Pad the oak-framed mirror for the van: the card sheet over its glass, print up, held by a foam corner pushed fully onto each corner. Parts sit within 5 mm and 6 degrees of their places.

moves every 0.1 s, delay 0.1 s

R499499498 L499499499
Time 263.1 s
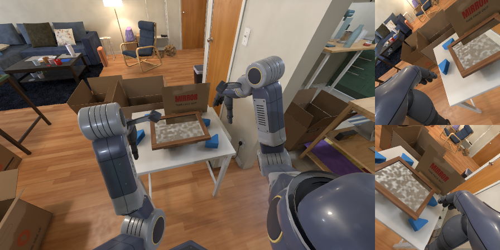C544 R536589363500600500466500594096t515488623i521606624m504606625r487607622l472604602e573605314 L453599329500600500534500406096t515512623i521394624m504394625r487393622l472396602e472615270 E480543

B503499499
B509496498
B518492497
L500501501 B527488495
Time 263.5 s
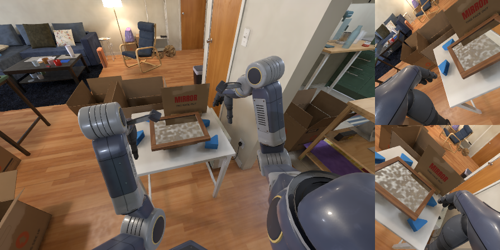C544 R536589363500600500466500594096t515488623i521606624m504606625r487607622l472604602e573605314 L453599330500600500534500406096t515512623i521394624m504394625r487393622l472396602e472614270 E480543

B535485493
B542482491
B547479490
B551477490
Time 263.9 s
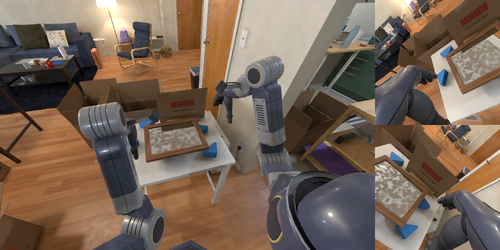C544 R536589363500600500466500594096t515488623i521606624m504606625r487607622l472604602e573605314 L453599330500600500534500406096t515512623i521394624m504394625r487393622l472396602e472615270 E480543

B553476490
B554476489
R500499499 B554477489
B551478490
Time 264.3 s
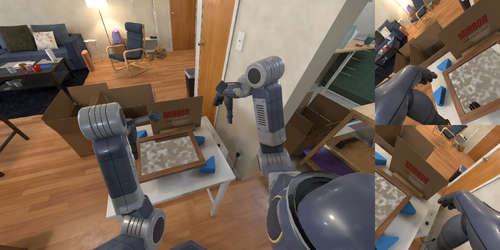C544 R536590363500600500466500594096t515488623i521606624m504606625r487607622l472604602e573605313 L453599329500600500534500406096t515512623i521394624m504394625r487393622l472396602e472614270 E480543

B547479491
B542481491
R500498496 B536484492
B528488494
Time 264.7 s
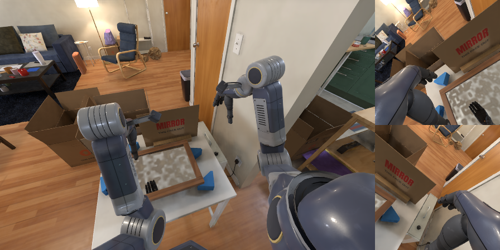C544 R536590362500600500466500594096t515488623i521606624m504606625r487607622l472604602e573605313 L453599329500600499534500406096t515512623i521394624m504394625r487393622l472396602e472614269 E480543

B520492496
B511495498
hold
hold
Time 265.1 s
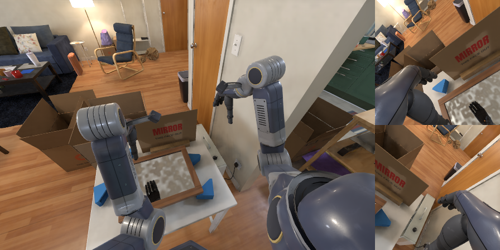C544 R536589362500600500466500594096t515488623i521606624m504606625r487607622l472604602e573605312 L453599329500600499534499406096t515512623i521394624m504394625r487393622l472396602e472614268 E480543

L500499498
hold
hold
hold
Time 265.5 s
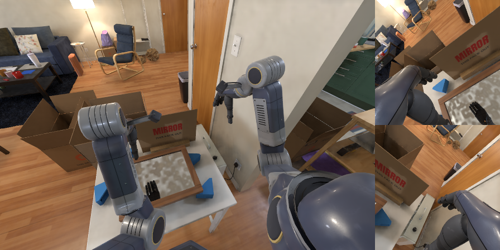C544 R536589363500600500466500594096t515488623i521606624m504606625r487607622l472604602e573605314 L453599330500600500534500406096t515512623i521394624m504394625r487393622l472396602e472614270 E480543

hold
hold
E501500
E516502
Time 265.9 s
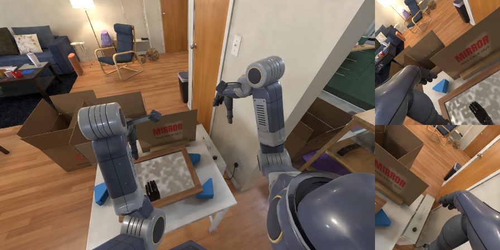C544 R536589363500600500466500594096t515488623i521606624m504606625r487607622l472604602e573605314 L453599329500600500534500406096t515512623i521394624m504394625r487393622l472396602e472614270 E480543

E542505
E566508
E574509
E558507
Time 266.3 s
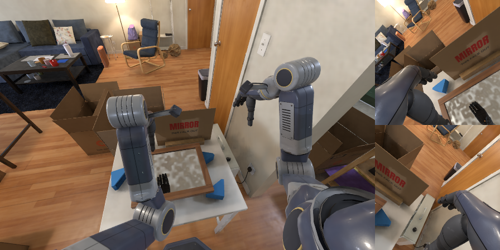C545 R560589354500600500484500599096t515488623i521606624m504606625r487607622l472604602e588604299 L472599337500600500516500401096t515512623i521394624m504394625r487393622l472396602e480614275 E491545

hold
hold
hold
hold
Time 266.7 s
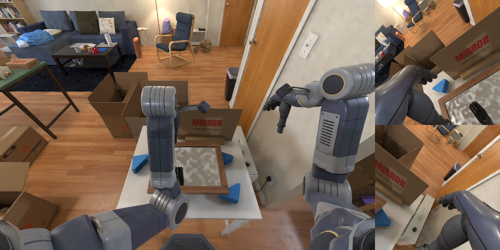C546 R579589344500600500499500600096t515488623i521606624m504606625r487607622l472604602e598604285 L490598340500600500501500400096t515512623i521394624m504394625r487393622l472396602e488614278 E500546

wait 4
Li501500500r500511501l500502501
Li502500500m501500500r500542494l502524507
Li502500500m502500500r502563467l506554496
Lr503549448l507560467
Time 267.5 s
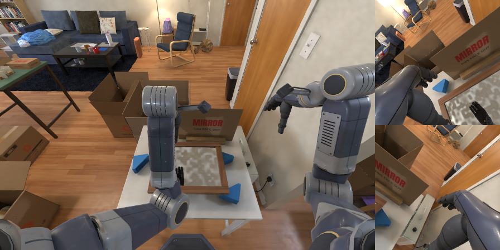C546 R579589344500600500499500600096t515488623i521606624m504606625r487607622l472604602e598604285 L490598340500600500501500400096t515512623i523395624m505394625r487426619l473413608e488614278 E500546

Ll505536455
Ll501509467
Lr500500496l500499486
Lr500500498l500499496
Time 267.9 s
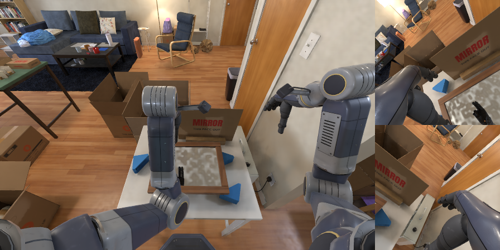C546 R579589344500600500499500600096t515488623i521606624m504606625r487607622l472604602e598604285 L490598340500600500501500400096t515512623i523394624m506394625r490461570l479462564e488614278 E500546

Lr500499496l500499497
Ri501500500r500489501l500498501
Ri502500500m501500500r500458494l502476507
Ri502500500m502500500r502437467l506446496
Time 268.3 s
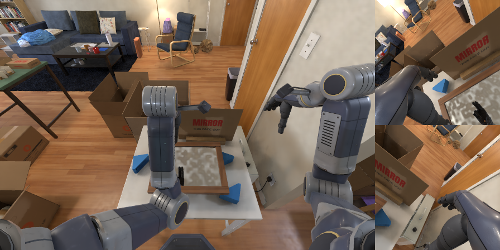C546 R579589344500600500499500600096t515488623i522605624m504606625r487598623l472602604e598604285 L490598340500600500500500400096t515512623i523394624m506394625r490460567l478461560e488614278 E500546

Rr503452448l507440467
Rl505464455
Rl501491467
Rl500501486
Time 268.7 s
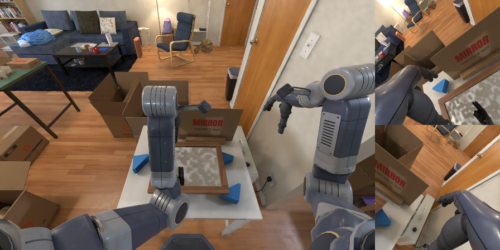C546 R579589344500600500499500600096t515488623i523606624m506606625r490540574l479537575e598604285 L490598340500600500500500400096t515512623i523394624m506394625r490460566l478461560e488614278 E500546

Rr500500498l500501496 Lt500499500i500502500m500501500
R498505502501504501500r500500496l500501497e500503496 Lt500491501i500512501m500509500
R495514507502511502500e500509491 L499499499t500488501i500515501m500512500e504498499
R493525511504519503500e494517488 Lt500486501i501513500m500512500e505498498
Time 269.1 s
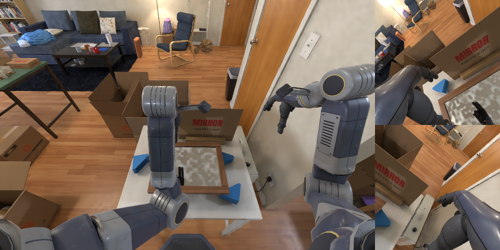C546 R579590344499600500502500600096t515488623i523606624m506606625r490540569l479539561e598605284 L490598340500600500500500400096t515509624i523400625m506397625r490460566l478461560e488614278 E500546

R490534516505525505500e484525488 L499499499t500489500i501512500m500512500
R488538519506528506500 Lt500489500i500512500m500512500
R488539519506529505500 Lt500488500i500512500m500512500
R488540519506530505500 Lt500488500i500507500m500512500
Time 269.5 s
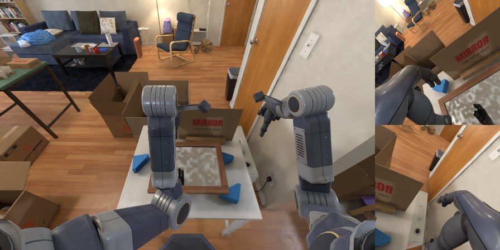C546 R575606353493599510542494591096t515488623i523606624m506606625r490540567l478539560e589617278 L490598340500600500501500400058t515491624i524420625m506416625r490460566l478461560e489613277 E500546

R488540519506530506500 Lt500490500i500505500m500510500
R488540519506529506500 Lt500498500i500504500m500505500
R489540519506529505500 Lt500497500m500503500
R489540518506529505500 Lt500497500i500502500m500502500r500500499
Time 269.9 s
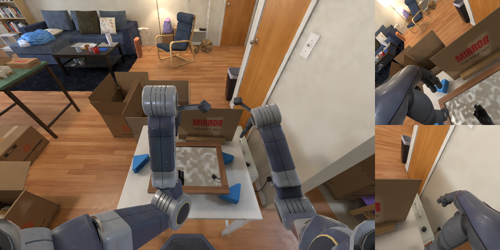C546 R570624362491597522578493562096t515488623i523606624m506606625r490540567l478539560e578623276 L490598340500600500501500400039t515481625i524427625m506427625r490460566l478461560e489613277 E500546

R488540517506528505500 Lt501487498i499506499m500507498r500500497l501500498
R490539514504521504500 Lt500499500i500499500m501500500r500499500l501500500
R492540508502511502500 Li500498500r500500501
R494539503502505501500
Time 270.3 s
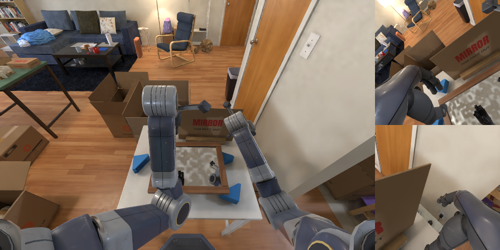C546 R566642370494595531595496531096t515488623i523606624m506606625r490540567l478539560e570625277 L490598340500600500501500400030t515475624i523430625m506430625r490460565l479461559e489613277 E500546

R495538500 Lm500499500
R494535498
R494530497
R494524494
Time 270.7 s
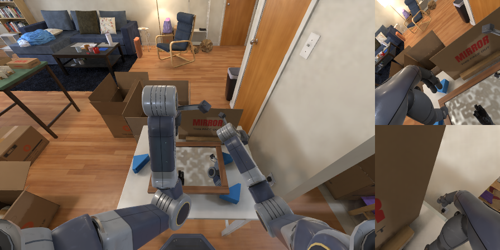C546 R564659370494595532596496528096t515488623i523606624m506606625r490540567l478539560e567628273 L490598340500600500500500400035t515478624i524428625m507428625r490460566l479461560e489613277 E500546

R492519490
R492511487e500504491
R494505484
R497502482
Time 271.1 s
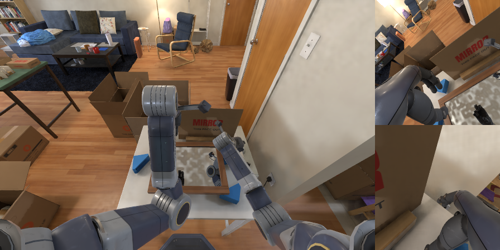C546 R561666366494594533596496528096t515488623i523606624m506606625r490540567l478539560e567630268 L490598340500600500500500400035t515478624i524428625m507428625r490460566l479461560e489613277 E500546

R498500481
R499499480
R499499480
R499499481
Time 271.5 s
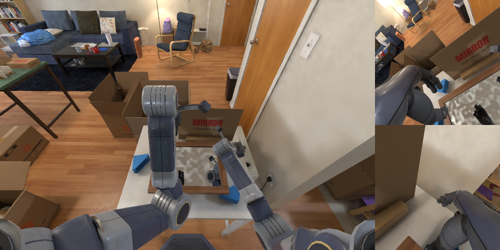C546 R560666358494594532596496528096t515488623i523606624m506606625r490540567l478539560e565633260 L490598340500600500500500400035t515478624i524428625m507428625r490460566l479461560e489613277 E500546

R499500481
R499500481
R500499481
R501498485
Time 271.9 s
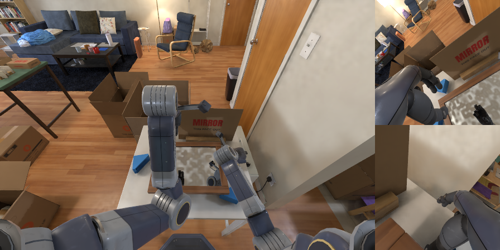C546 R560666350494594532596496528096t515488623i523606624m506606625r490540567l478539560e562635251 L490598341500600500500500400035t515478624i524428625m507428625r490460566l479461560e489613277 E500546

R504497493
R506493502
R507486508
R507478509
